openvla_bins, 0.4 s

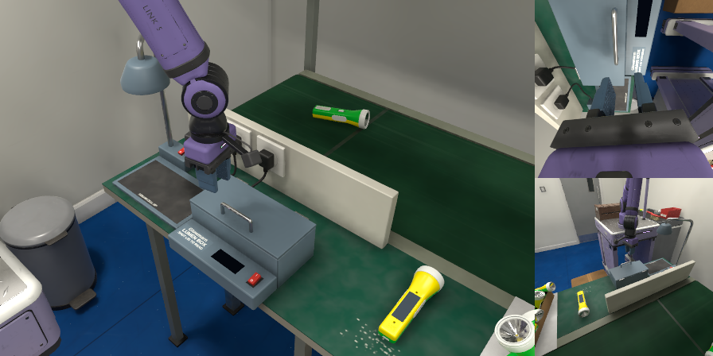R -101 0 924, 1 78 63, -50 55 -67, 32. Camera 1529, -1 -78 -63

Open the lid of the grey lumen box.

153 148 133 128 153 148 87
